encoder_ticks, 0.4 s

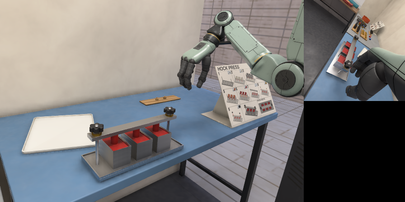R joints -20 -3 124 41 -113 -72, 333 224 229, 3 2 -100, -36 93 0, 36, tips 20 28 149, 31 84 150, 8 83 150, -13 48 79. Torso joints 810. Base. Camera -477 515 448, 93 -15 -33, -14 -99 6
1821,2013,3460,2518,758,1227,36,20,28,149,31,84,150,8,83,150,-13,48,79,810,0,0,2048

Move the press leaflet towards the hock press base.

1971,2030,3511,2489,755,1256,29,20,31,149,31,82,150,8,80,150,-13,48,80,810,0,0,2048
